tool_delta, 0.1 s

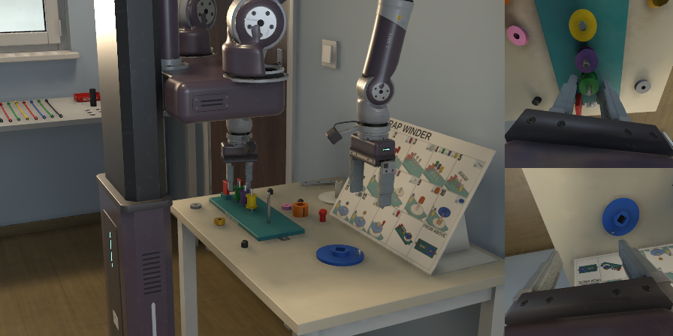R 247 458 1369, 0 100 0, -42 0 91, 94. L -38 582 1810, -1 100 -1, -99 -1 -17, 40. Base. Camera 629, 0 28 96, 100 0 0

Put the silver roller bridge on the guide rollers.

R500500500 L493488470500500509500 B500500500
